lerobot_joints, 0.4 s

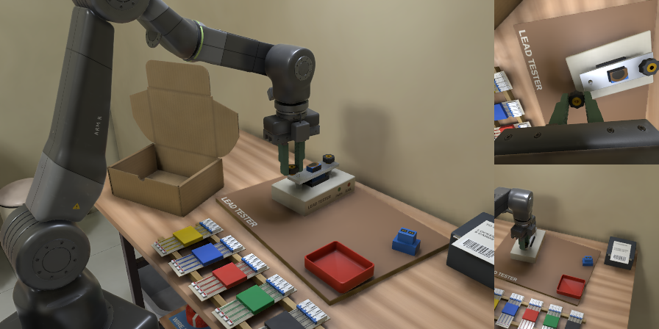R joints 19 32 78 0 70 -79, 517 -229 117, 0 0 -100, 86 -51 -1, 25. Torso joints 343. Camera -302 -662 573, 75 50 -43, 54 -84 -5
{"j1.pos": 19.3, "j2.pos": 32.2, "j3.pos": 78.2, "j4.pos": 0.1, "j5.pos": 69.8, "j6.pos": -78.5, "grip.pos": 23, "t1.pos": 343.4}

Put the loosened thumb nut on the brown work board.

{"j1.pos": 20.6, "j2.pos": 31.3, "j3.pos": 86.3, "j4.pos": 0.0, "j5.pos": 62.7, "j6.pos": -34.7, "grip.pos": 17, "t1.pos": 343.5}
